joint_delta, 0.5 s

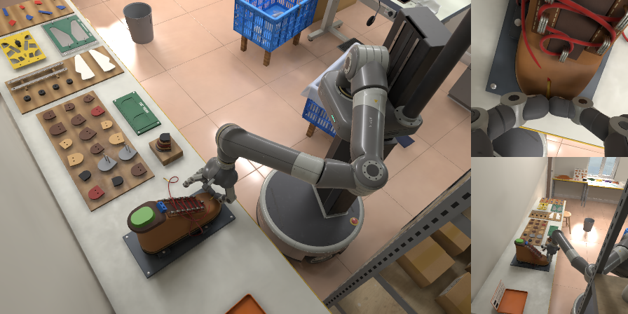R joints -76 104 -92 108 -31 -107 -128, 606 216 72, 22 10 -97, 65 -76 6, 0, tips 0 -12 158, 30 101 173, 0 8 160, -30 100 174. Torso joints 865. Base. Camera 701 771 1128, -16 -55 -82, -98 21 5

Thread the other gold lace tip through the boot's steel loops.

R500500500500500500500506t500497500i500519488m500505500r500517489 B500500500
